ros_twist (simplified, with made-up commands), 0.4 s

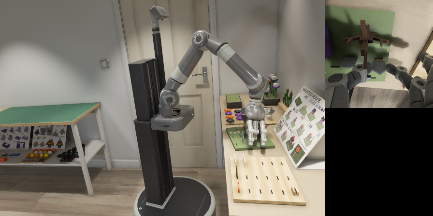R 549 -85 65, -9 -11 -99, 39 -92 7, 27, tips 0 -25 176, 30 95 176, 0 25 177, -30 94 176. Base. Camera 685 -1289 649, -45 84 -31, 89 43 -12

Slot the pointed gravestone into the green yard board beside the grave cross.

twist: {linear: {x: 0.000, y: -0.001, z: -0.020}, angular: {x: 0.00, y: 0.00, z: 0.00}}
gripper: {position: 0.013}
thumb: {thumb_x: 0.000, thumb_y: 0.000, thumb_z: 0.000}
index: {index_x: 0.000, index_y: 0.000, index_z: 0.000}
middle: {middle_x: 0.000, middle_y: 0.000, middle_z: 0.000}
ring: {ring_x: 0.000, ring_y: 0.000, ring_z: 0.000}
cmd_vel: {linear: {x: 0.000, y: 0.000}, angular: {z: 0.000}}
